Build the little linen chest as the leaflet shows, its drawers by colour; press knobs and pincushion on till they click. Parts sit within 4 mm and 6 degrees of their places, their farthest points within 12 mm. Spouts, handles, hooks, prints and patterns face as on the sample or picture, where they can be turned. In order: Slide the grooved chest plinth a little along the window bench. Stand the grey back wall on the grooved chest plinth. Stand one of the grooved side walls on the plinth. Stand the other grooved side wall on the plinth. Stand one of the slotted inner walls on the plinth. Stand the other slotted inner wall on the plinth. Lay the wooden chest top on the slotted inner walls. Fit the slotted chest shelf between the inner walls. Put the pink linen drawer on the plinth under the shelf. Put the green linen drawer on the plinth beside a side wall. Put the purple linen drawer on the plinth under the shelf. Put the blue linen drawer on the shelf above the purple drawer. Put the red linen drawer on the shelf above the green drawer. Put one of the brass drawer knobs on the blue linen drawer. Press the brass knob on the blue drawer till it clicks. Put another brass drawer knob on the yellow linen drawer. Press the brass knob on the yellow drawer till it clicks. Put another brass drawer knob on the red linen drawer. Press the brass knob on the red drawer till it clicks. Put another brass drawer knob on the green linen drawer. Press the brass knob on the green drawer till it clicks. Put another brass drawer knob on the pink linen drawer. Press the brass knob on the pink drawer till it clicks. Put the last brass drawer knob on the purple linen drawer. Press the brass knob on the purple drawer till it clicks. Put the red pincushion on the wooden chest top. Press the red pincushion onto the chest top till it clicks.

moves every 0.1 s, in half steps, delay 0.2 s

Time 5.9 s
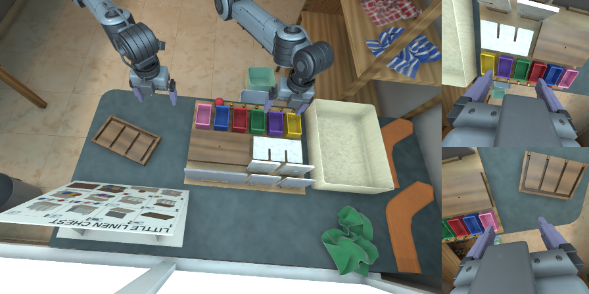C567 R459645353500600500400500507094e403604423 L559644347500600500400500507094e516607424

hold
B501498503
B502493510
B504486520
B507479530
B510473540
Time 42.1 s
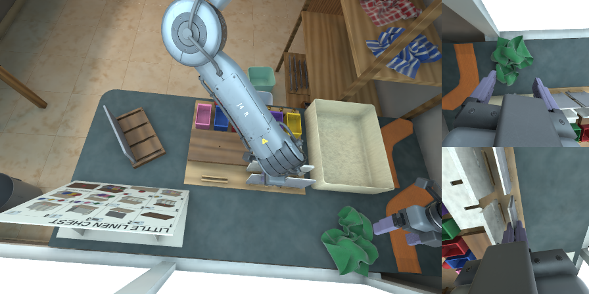C567 R549669297500600499493499400007e492563332 L627646252492597476404500529080e666567342

R451460526500514500500
R422474542503530500500
R407486549503542500500
R405492551500552500500
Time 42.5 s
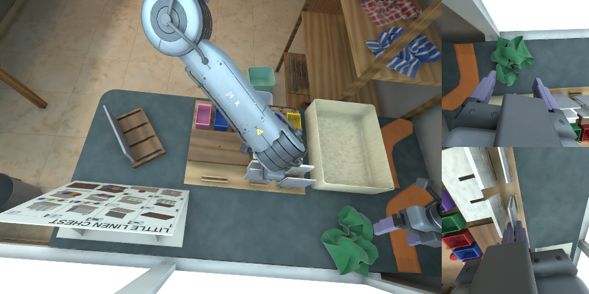C567 R539661302500600499481500402007e480559339 L627646252492597476404500529080e666568342

R407496549500556500500e437476584
R408498551500558500500e446472581
R407498549500558500500
R408500551500556500500
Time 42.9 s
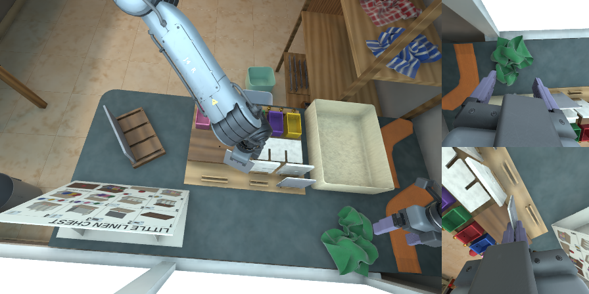C567 R518660313500600500442500418007e467554357 L627646252492597476404500529080e666567342

R407502549500556500500
R407502549500556500500
R407502549500558500500
R407502549500558500500e479464560
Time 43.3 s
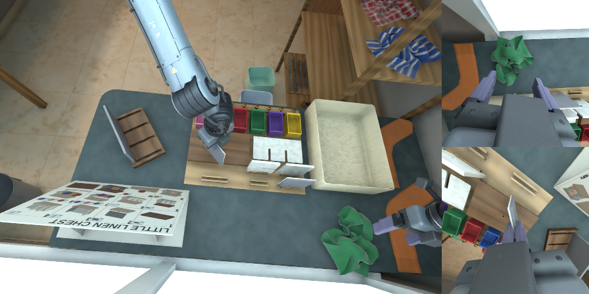C567 R500660323500600500416500446007e459548375 L627646252492597476404500529080e666567342

R407502549500556500500e483464553
R407502549499556501500e489466550
R408504551500556500500
R410504549500556500500
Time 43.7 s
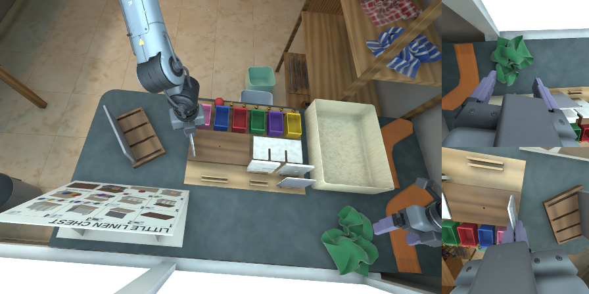C567 R476660335499600500400499493007e456540388 L627646252492597476404500529080e666567342

R408502548500558500500
R407504549500558500500
R407504549500556500500
R407504549500556500500
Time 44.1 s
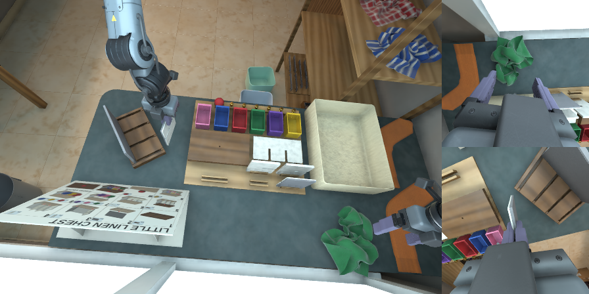C567 R456661346500600500407500537007e455535396 L627646252492597476404500529080e666567342

R407506549500556500500
R407508549500556500500
R410510549501550501500
R410512549501540501500e499510483
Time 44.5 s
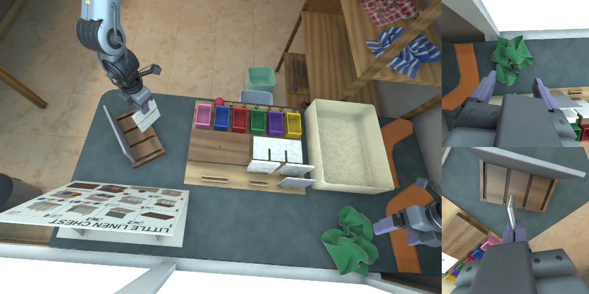C567 R435663357500600500431500573007e455534398 L627646252492597476404500529080e666567342

R426514540499528501500
R450514524
R478516512501504501500
R490510505
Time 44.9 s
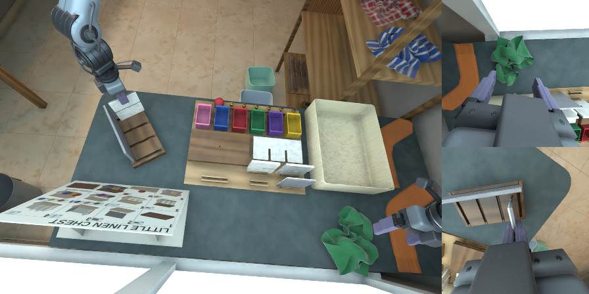C567 R420665365500600500449500586007e456537395 L627646252492597476404500529080e666567342

hold
hold
hold
hold
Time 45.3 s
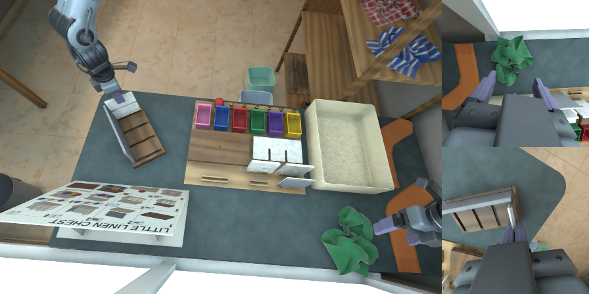C567 R418667366499600500449499586007e456538393 L627646252492597476404500529080e666567342

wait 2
R499506499499500499500
R496510496
R498514496
R500514497
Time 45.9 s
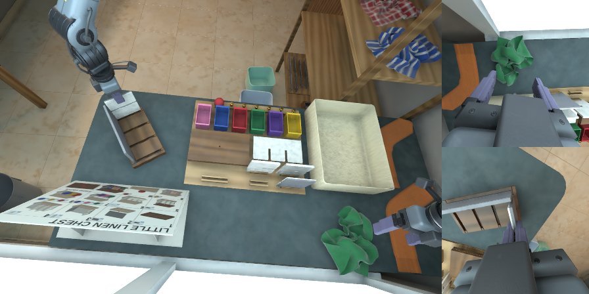C567 R418668366500600500449500586007e456540392 L627646252492597476404500529080e666567342

R500514500
R500514500
R504516501501498499500
R507516504
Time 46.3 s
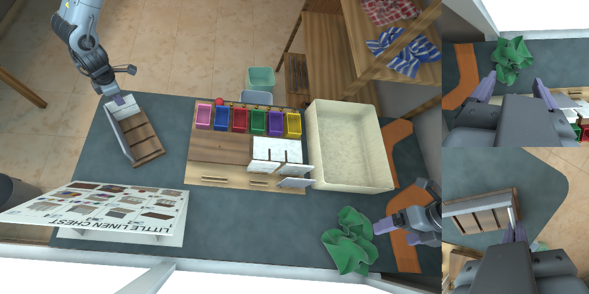C567 R417671366500600500449500586007e457542390 L627646252492597476404500529080e666567342

R507512504
R507512504
R509512503501500499500
hold
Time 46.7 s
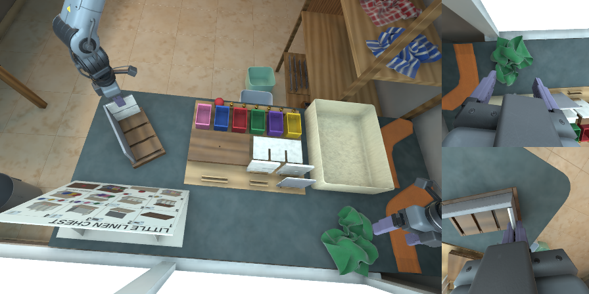C567 R417672366500600500449500586007e458543389 L626646252492597476404500529080e666567342

R509512503501500499525
hold
hold
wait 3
R496494502
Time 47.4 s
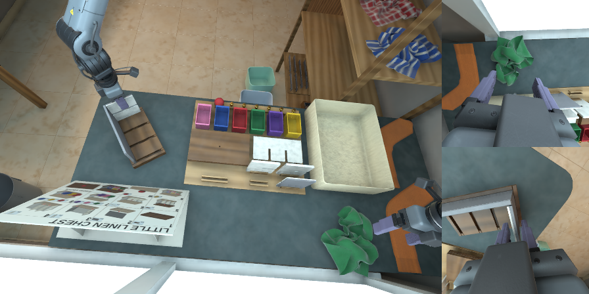C567 R419674366501600500449500586032e458544388 L627646252493597476404500529080e666568342

R499480501
R499462499
R498448496499500501500
R511444491
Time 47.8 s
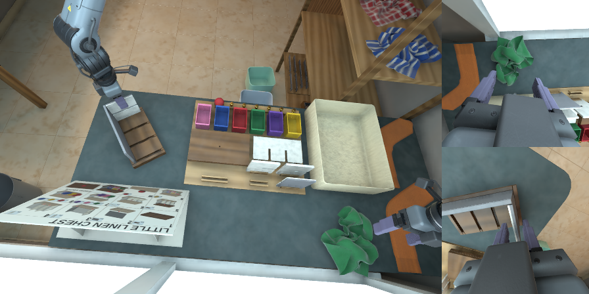C567 R418667366501600500449500586032e457541391 L627646252492597476404500529080e666567342

R543454480499502499500
R574470465499504499500
R598484455500508500500
R609490451500512500500e499490510
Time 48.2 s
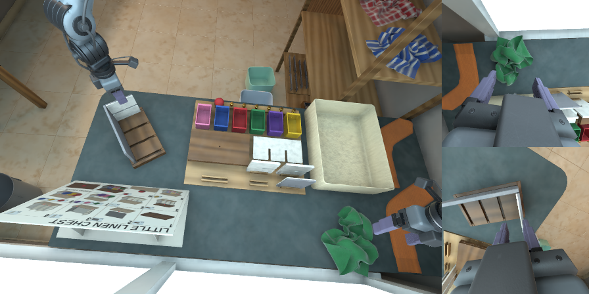C567 R429658360500600499451501587032e455531400 L627646252492597476404500529080e666567342

R613494450500512500500
R610496450500512500500
R613498450500514497500
R613498450500514497500
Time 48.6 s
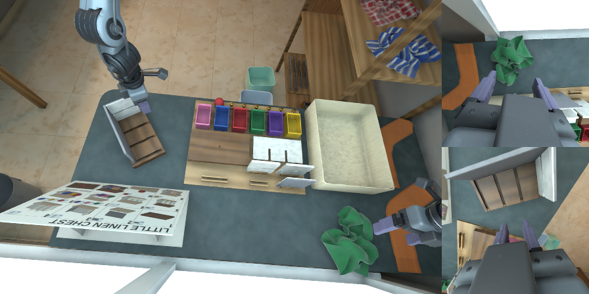C567 R454657350500600500459500591032e455532401 L627646252492597476404500529080e666568342

R613500450500514500500
R613500450500514500500e510540469
R612502451500512500500
R607500450500512500500
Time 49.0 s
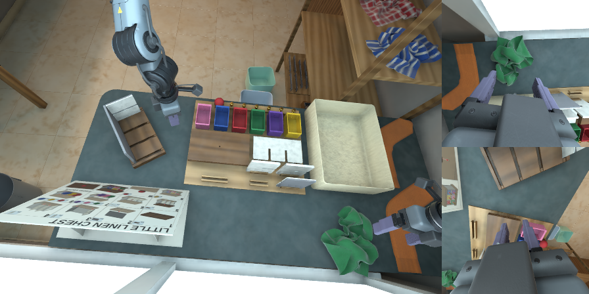C567 R479657339500600499470501595032e457540396 L627646252493597476404500529080e666568342

R612502451500514500500
R613502450500514500500
R613502450500514500500e555574462
R610502450500514500500e580586476
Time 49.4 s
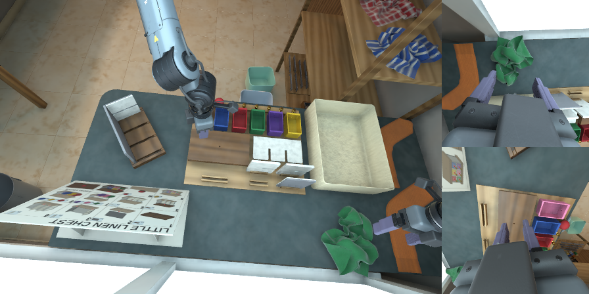C567 R504657327500600499479501598032e464553387 L627646252493597476404500529080e666568342

R613504453501512499500e604592486
R613504453500512500500e618588488
R612504451500514500500e626576489
R612504451500514500500e630560490
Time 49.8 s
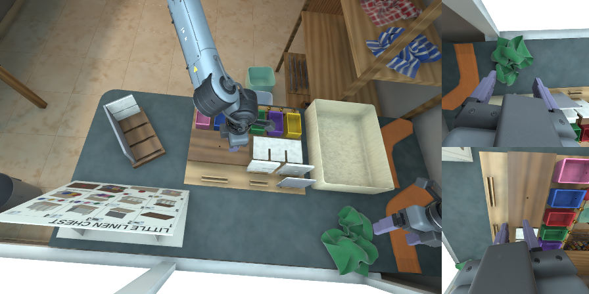C567 R529658317500600499490501599032e486572383 L627646252493597476404500529080e666567342

R612504451500514500500e620544489
R612504451499514501500e597530482
R610504450499512501500e577518471
R610506450499512501500e564510458
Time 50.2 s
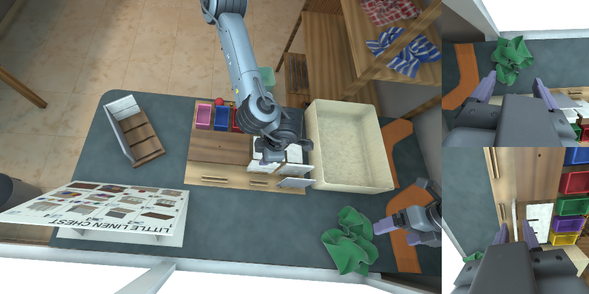C567 R554659306500600500500500600032e512583379 L627646252493597476404500529080e666568342

R605510453499510501500e552506450
R592512458497506500500
R564514470
R536516482
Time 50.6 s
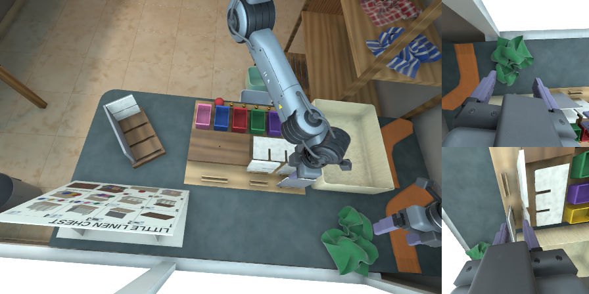C567 R574661297500600500507500600032e525584369 L627646252493597476404500529080e666568342

R515512492500500500500
hold
hold
R500500500
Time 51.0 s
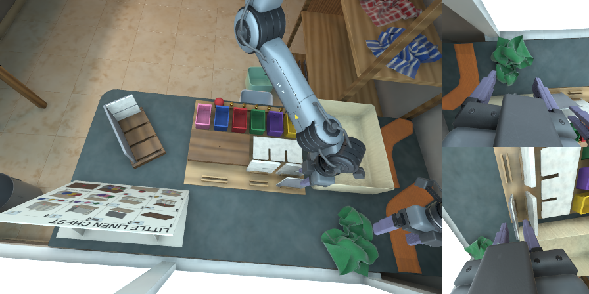C567 R579663295500600500507500600032e528584364 L627646252492597476404500529080e666568342

hold
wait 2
R501520499
R503540497
R501544496
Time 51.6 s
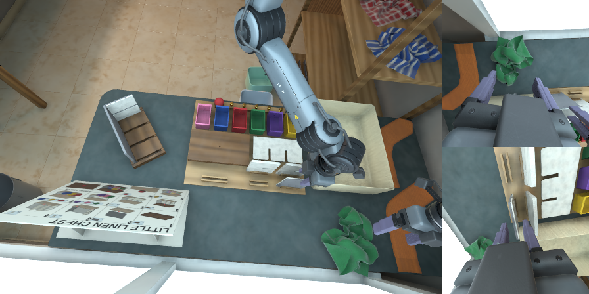C567 R579666295500600500507500600032e528584363 L627646252492597476404500529080e666568342

R500538497
R500522500
R501506499
R501500499
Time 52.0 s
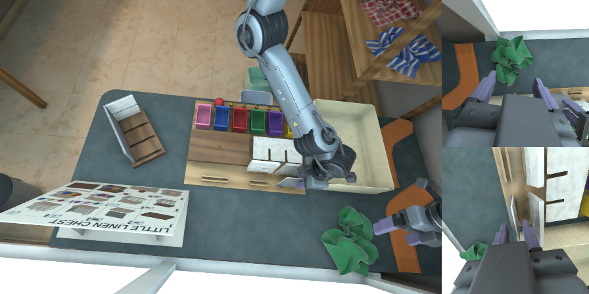C567 R579673294500600500507500600032e528583360 L627646252492597476404500529080e666568342

hold
R500500500500500500468
hold
hold
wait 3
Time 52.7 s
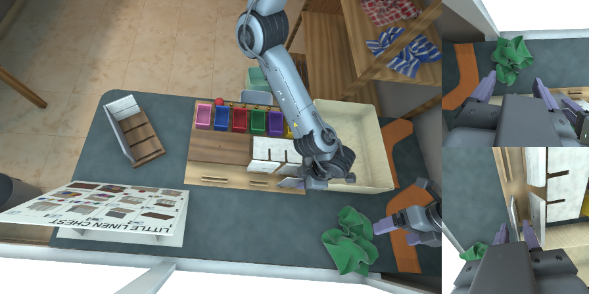C567 R580673294500600500507500600030e529583360 L627646252492597476404500529080e666568342

hold
hold
R500496500
R500480500
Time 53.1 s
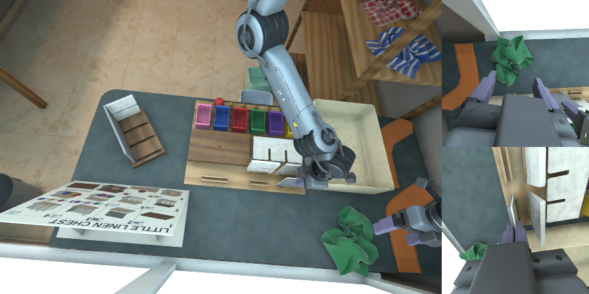C567 R580673294500600500507500600007e529583360 L627646252492597476404500529080e666568342

R496462499
R481456491
R461456480500498500500
R427468472500494500500
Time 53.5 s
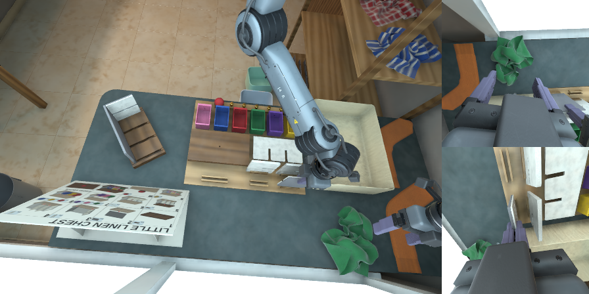C567 R578666293500600500507500600007e528584363 L627646252492597476404500529080e666568342

R397480469500488500500
R379488477500486500500e471500511
R376492485500484500500
R375496492500484500500
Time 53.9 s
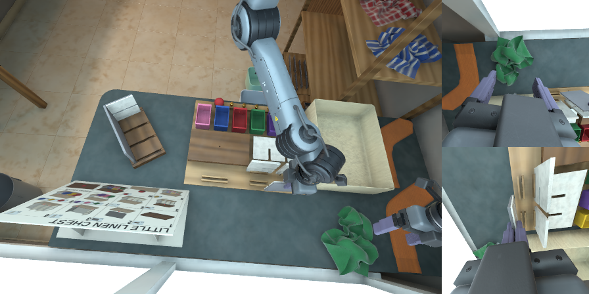C567 R557660287501600500499500600007e523584366 L627646252492597476404500529080e666568342

R377500499500484500500
R374502505501484501500
R373500509501484501500e459494505
R377502516500482500500
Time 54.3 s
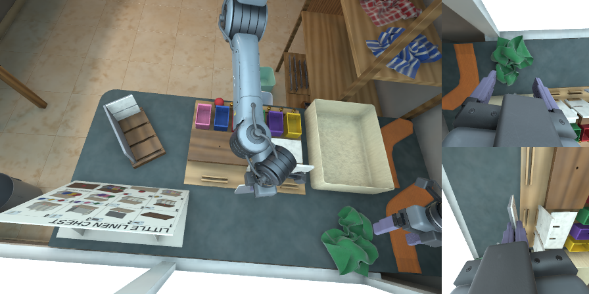C567 R530660287501600500487500599007e517583369 L627646252492597476404500529080e666568342

R375502522500482500500
R378504528501484501500
R379504529501484501500e439482509
R379504535500484500500e432478513
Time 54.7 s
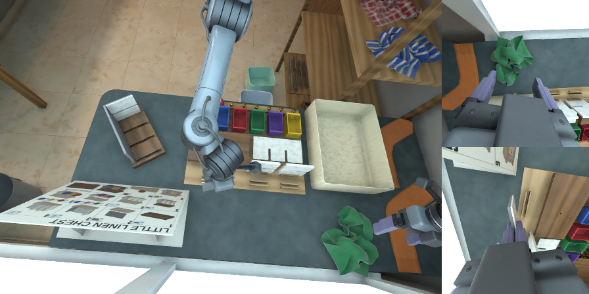C567 R499661292500600500472500596007e507581371 L627646252492597476404500529080e666568342

R380504540500484500500
R385506546500484500500
R388506549500484500500
R390506558500484500500
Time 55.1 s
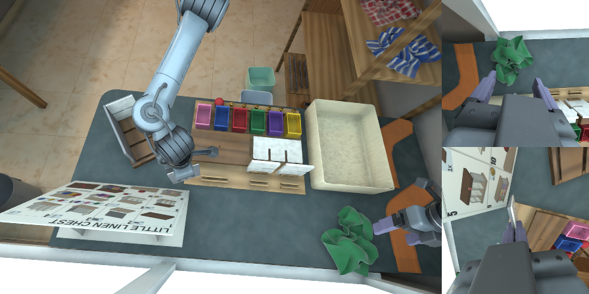C567 R476662300501600500462500592007e493576374 L627646252492597476404500529080e666567342

R393508564499484501500
R404512569500486500500
R420514567500490500500
R446516551
